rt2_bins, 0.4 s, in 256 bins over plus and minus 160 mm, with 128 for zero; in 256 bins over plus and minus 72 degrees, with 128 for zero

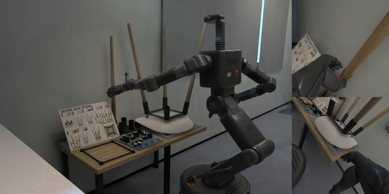R 189 -301 629, 15 8 -99, 85 49 17, 96, tips 15 -12 123, 21 106 124, 4 106 125, -13 107 122, -28 104 102. L 722 402 881, 79 -35 -50, -40 -92 1, 38, tips 16 -23 123, 21 -75 125, 4 -78 125, -13 -80 122, -28 -82 109. Base. Camera -926 1567 1266, 72 -66 -21, -68 -73 0

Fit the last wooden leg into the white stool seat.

0 128 128 128 128 128 128 0 128 128 128 128 128 128 128 128 128 128 128 128 128 128 128 138 124 125 128 128 128 123 127 134 129 128 125 129 128 127 128 128 128 128 128 128 128 128 128 128
